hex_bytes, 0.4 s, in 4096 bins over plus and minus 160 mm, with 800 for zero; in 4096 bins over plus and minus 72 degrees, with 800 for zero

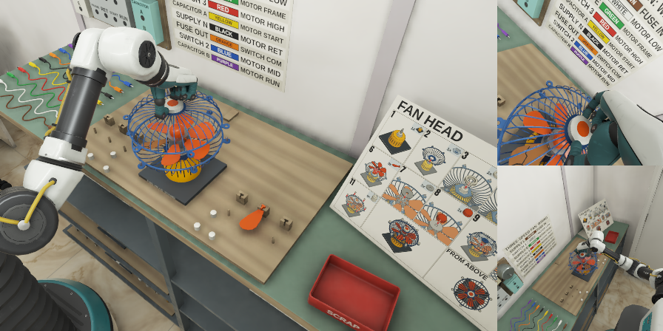R -157 517 664, 0 100 0, 45 0 89, 23, tips 17 21 107, 16 74 107, 6 45 63, -10 42 56, -22 42 51. Base. Camera 731, 1 72 69, 100 -1 0

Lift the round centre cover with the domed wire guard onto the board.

AC4AA17567FD7FA866EA7800800800800800800800800800800800800800800800800800800
